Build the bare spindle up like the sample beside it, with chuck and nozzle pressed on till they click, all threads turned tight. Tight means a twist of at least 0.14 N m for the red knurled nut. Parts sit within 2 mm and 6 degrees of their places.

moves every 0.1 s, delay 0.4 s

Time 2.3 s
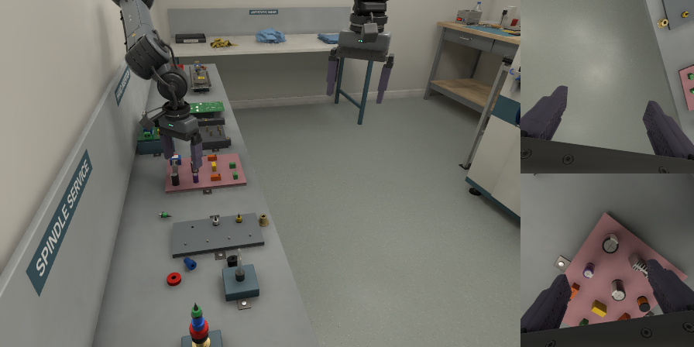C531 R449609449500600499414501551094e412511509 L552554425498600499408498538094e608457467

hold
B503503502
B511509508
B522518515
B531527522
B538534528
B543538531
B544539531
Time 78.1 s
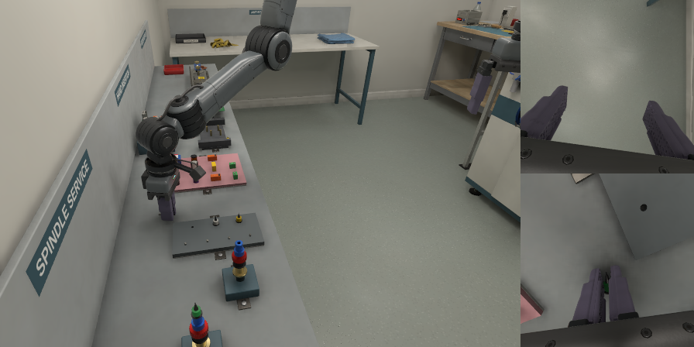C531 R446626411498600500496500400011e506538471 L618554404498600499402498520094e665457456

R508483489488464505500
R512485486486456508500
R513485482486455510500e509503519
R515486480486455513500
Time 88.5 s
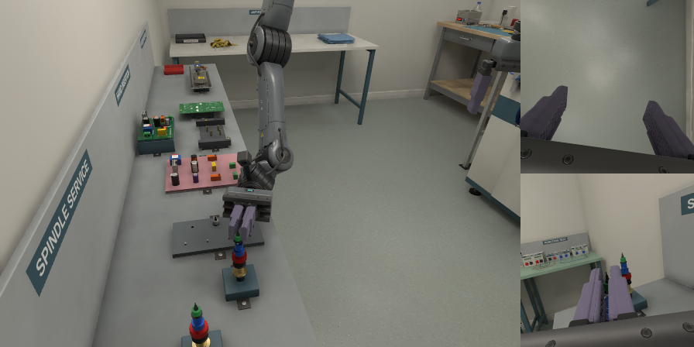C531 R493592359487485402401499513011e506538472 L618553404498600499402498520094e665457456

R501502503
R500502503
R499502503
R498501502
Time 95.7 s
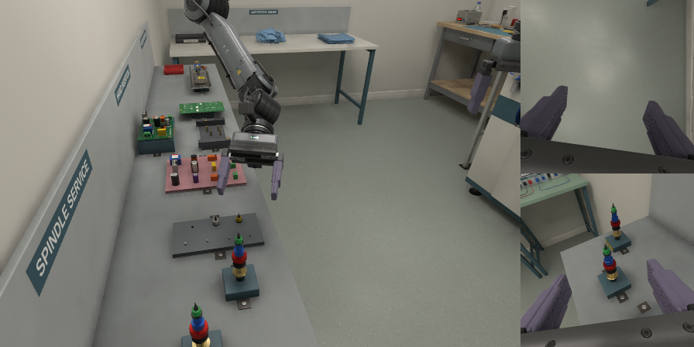C531 R496587381488544411401499513094e465517494 L618553404498600499402498520094e665457456

hold
hold
hold
hold
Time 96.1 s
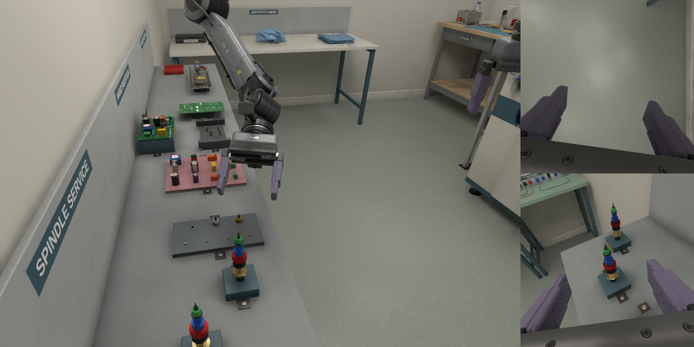C531 R496587381488544411401499513094e465517494 L618554404498600499402498520094e665457456

done
